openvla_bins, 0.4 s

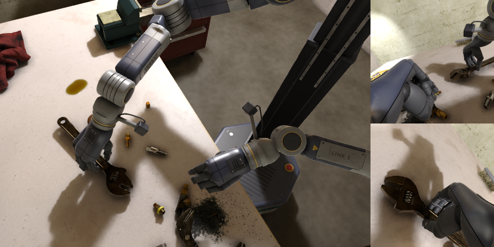R -232 106 781, -8 51 86, -60 66 -45, 20, tips 17 27 124, 20 62 126, 3 61 126, -12 60 121, -28 57 109. L 20 121 706, -66 34 67, 63 -23 74, 0, tips 21 -44 80, 17 -47 124, 6 -44 75, -10 -40 66, -23 -39 59. Camera 773, 8 -51 -86

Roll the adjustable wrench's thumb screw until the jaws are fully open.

159 137 126 130 116 108 12 127 128 129 128 127 127 128 127 128 128 128 128 128 128 128 98 136 142 127 122 136 0 128 128 128 128 128 128 128 128 128 128 128 128 128 128 128
